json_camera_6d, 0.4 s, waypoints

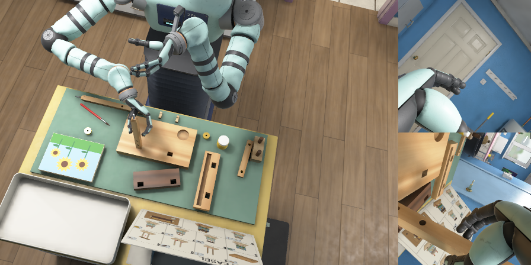R -214 -2 1225, -19 98 -2, 98 19 -4, 33, tips 12 17 104, 20 62 105, 6 62 105. L -169 -198 907, -97 5 -22, -16 -87 47, 81, tips 13 10 103, 20 -89 104, 5 -90 105. Base. Camera 1312, 9 -40 -91
{"right": {"position": [-0.214, -0.002, 1.225], "rotation": [0.034, 0.032, 0.999, 0.981, 0.192, -0.039], "gripper": 0.033, "thumb": [0.012, 0.017, 0.104], "index": [0.020, 0.062, 0.105], "middle": [0.006, 0.062, 0.105]}, "left": {"position": [-0.169, -0.198, 0.907], "rotation": [0.168, -0.493, -0.854, -0.156, -0.868, 0.471], "gripper": 0.081, "thumb": [0.013, 0.010, 0.103], "index": [0.020, -0.089, 0.104], "middle": [0.005, -0.090, 0.105]}, "base": [0.000, 0.000, 0.000]}

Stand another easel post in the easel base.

{"right": {"position": [-0.211, -0.015, 1.225], "rotation": [0.034, 0.032, 0.999, 0.981, 0.192, -0.039], "gripper": 0.034, "thumb": [0.012, 0.017, 0.104], "index": [0.020, 0.062, 0.105], "middle": [0.006, 0.062, 0.105]}, "left": {"position": [-0.169, -0.198, 0.907], "rotation": [0.167, -0.492, -0.854, -0.156, -0.869, 0.470], "gripper": 0.081, "thumb": [0.013, 0.010, 0.103], "index": [0.020, -0.089, 0.104], "middle": [0.005, -0.090, 0.105]}, "base": [0.000, 0.000, 0.000]}
